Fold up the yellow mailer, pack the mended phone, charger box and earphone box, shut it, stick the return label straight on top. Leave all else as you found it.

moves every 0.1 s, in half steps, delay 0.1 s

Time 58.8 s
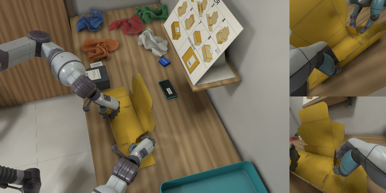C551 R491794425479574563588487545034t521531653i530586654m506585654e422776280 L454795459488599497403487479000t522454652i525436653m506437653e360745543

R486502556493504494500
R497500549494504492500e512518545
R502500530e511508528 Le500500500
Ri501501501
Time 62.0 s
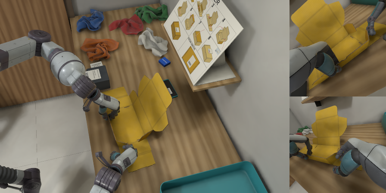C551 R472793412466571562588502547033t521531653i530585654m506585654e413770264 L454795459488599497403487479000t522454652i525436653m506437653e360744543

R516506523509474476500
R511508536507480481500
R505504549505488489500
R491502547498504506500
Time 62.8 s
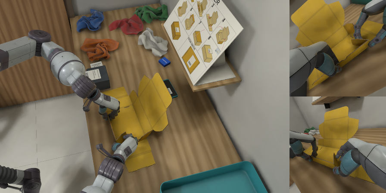C551 R471794425466571562587498550036t520529653i530586655m506585654e417776275 L454795459488599497403487479000t522454652i525436653m506437653e360744543

R463500527494514515500e492524527
R474500518496508507500e496514513
R490502506i500499499
R499502502500500500500
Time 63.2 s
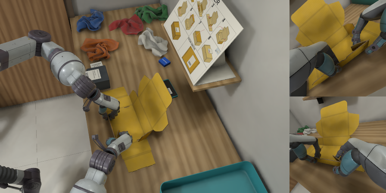C551 R465793429466570562591507541035t521531653i530587655m506585654e416781280 L454795459488599497403487479000t522454652i525436653m506437653e360744543

R502502501
Ri500498500
hold
hold
R525504486502492492500
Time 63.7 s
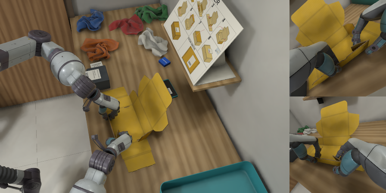C551 R465793429466570562591507541034t521531653i530586655m506585654e415781280 L454795459488599497403487479000t522454652i525436653m506437653e360744543

R546504469506484485500
R547506459507478481500
R535506456508476477500
R531504449508478477500
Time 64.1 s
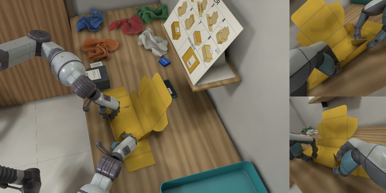C551 R471794424466571561586498550035t521530653i530585654m506585654e418776275 L454795459488599497403487479000t522454652i525436653m506437653e360744543

R534500439510486480500
R536496425506506493500
R534494416503522505500i500501500
R532496407501526513500
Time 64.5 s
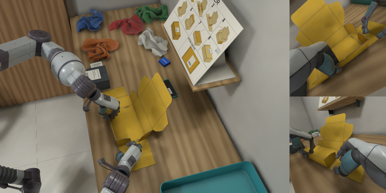C551 R478794412471572563581484556034t521531653i530585654m506585654e416767263 L454795459488599497403487479000t522454652i525436653m506437653e360744543

R532502401503522513500e465446432
R531508397504516514500
R529514404505512512500 L500516500
R520514437502506509500 L508494502
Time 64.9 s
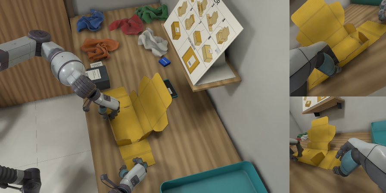C551 R484793391475568568590491542034t521531653i530586654m506585654e408756249 L454795459488599497403487479000t522454652i525436653m506437653e360744543

R509510476 L515466506
R504508495 L523442508
R501508498 L523434508
R499508496 L523434508e526470503
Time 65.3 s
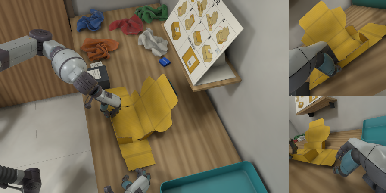C551 R487795383474567570591494540034t521531653i530586654m506585654e406751245 L457789460487599497403486479000t522453652i525435653m506437653e362742543

R501506496 L519440505e524470503
L513462504
R500504500 L506488502
L501500502
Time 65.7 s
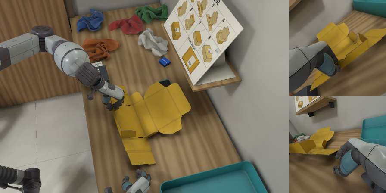C551 R487796382474567570591494540034t521531653i530586654m506585654e406751245 L461777461487599497403486479000t522453652i525435653m506437653e367737544

L499500502
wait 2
R500500500 Lt504471487m501507495
R498500499
hold
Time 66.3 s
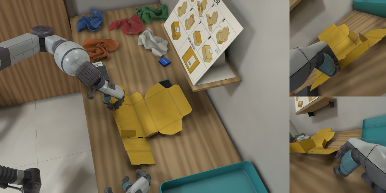C551 R487797382474567570591494540034t521531653i530586654m506585654e406751245 L461777461486599497403486479000t522453652i525435653m506437653e367737544

hold
R500500500
hold
R497500512
R489500530
R483500545
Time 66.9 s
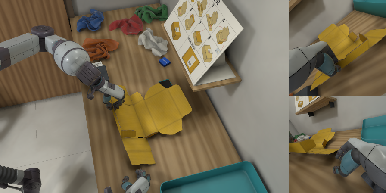C551 R487796383474567570591494540034t521531653i530586654m506585654e406752245 L461777461487599497403486479000t522453652i525435653m506437652e367737544

R481500551
R488500542501498496500 L492514498
R493498533502494494500 L480534488
R500496521502492492500i500499500 L473552486
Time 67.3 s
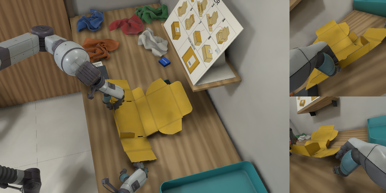C551 R484796392474567570591493540034t521531653i530586654m506585654e407757250 L460778462486599497403486479000t522453652i525435653m506437652e366737544

R506492516505492491500 L470556487
R506492516505490491500 L474554490
R506494516503490490500 L477552493
R506494516503492490500 L483550495i504520491m500505498
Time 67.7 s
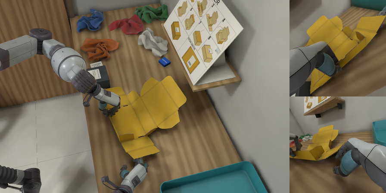C551 R484795396474567570588486545034t521531653i530584654m506585654e409759252 L455788459487599497403486479000t522453652i525435654m506438652e362742543

R504494516503492490500 L488546497e488510499
R503494513502492492500i501501501 L494532498
L496522499t503470487i504518492
R503502503
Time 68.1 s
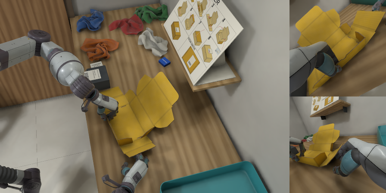C551 R485793399475567570584480550034t521531653i530584655m506585654e411760254 L452795458488599497403487479000t522454652i525435653m506439651e359744543

R504502501i500501500
hold
hold
hold
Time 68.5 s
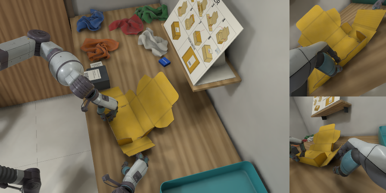C551 R485793400474567569584480551034t521531653i530585655m506585654e411761255 L452795459488599497403487478000t526454653i533435654m506440651e359744543

R504502499
R504502499i500500499
hold
hold
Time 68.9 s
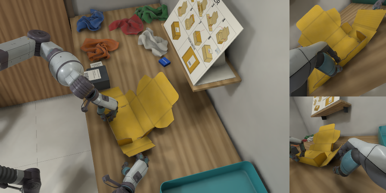C551 R485794399474567569584480551034t521531653i530585654m506585654e411761255 L452795459488599497403487478000t526454653i533435654m506440651e359744543

hold
R504488514499492498500t500496500i500505500m500504500 L497518495499500502500
R505474526498482493500t500492500i499510500m500508500 L495518496499498502500
R501468532496482493500t500490500i499514500m500511500 L497518497499498504500
R496468530494486492500t500489500i500517500m500511500
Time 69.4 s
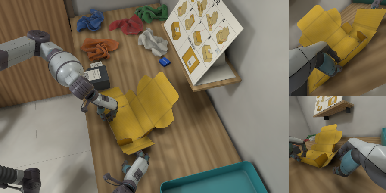C551 R486791401472568567580478556042t521527653i530589654m506589654e414761257 L452795459488599497404488477000t526454653i534435654m506439651e359745543

R488466528490492493500t500492500i500514500e530484511 L497518497
R484464527487496494500i501510500e529480506
R482468526487502494500i501505500
R479472529488504492500i501501500
